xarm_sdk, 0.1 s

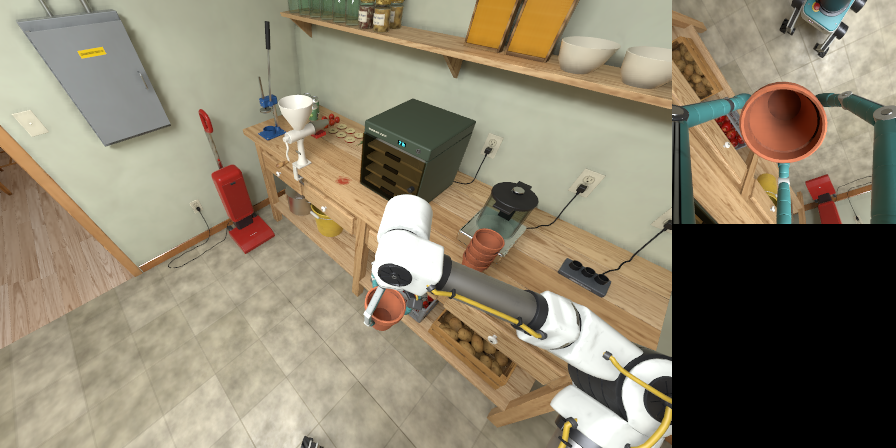R 459 -38 290, 1 0 -100, -1 100 0, 83, tips 0 -49 199, 41 23 199, -41 23 199. Base. Head 13 47. Camera 147 4 894, 67 16 -73, 22 -97 -1
arm.set_servo_cartesian([459.0, -38.3, 290.4, -179.8, 0.3, -179.5])
arm.set_gripper_position(403)
arm.move_thumb(0.0, -48.7, 199.4)
arm.move_index(41.3, 23.4, 199.0)
arm.move_middle(-41.2, 23.4, 199.3)
base.move(0.0, 0.0, 0.0)
head.move(12.9, 46.7)

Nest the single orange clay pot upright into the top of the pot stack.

arm.set_servo_cartesian([460.2, -35.0, 290.6, -179.6, 0.3, -179.6])
arm.set_gripper_position(332)
arm.move_thumb(1.0, -39.7, 199.4)
arm.move_index(30.3, 16.4, 198.0)
arm.move_middle(-30.2, 16.4, 198.3)
base.move(17.7, -1.2, -2.0)
